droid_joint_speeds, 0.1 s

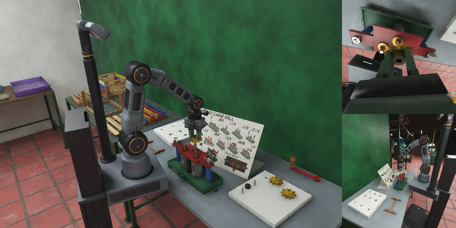R joints -7 5 127 0 48 -32, 392 43 243, -1 -1 -100, 64 -77 0, 29. Torso joints 577. Base. Camera -99 -1101 918, 28 87 -40, 94 -33 -7

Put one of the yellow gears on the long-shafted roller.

[-0.03, 0.11, 0.12, 0.00, -0.31, -0.06, 0.83, 0.000, 0.000, 0.000, 0.00]
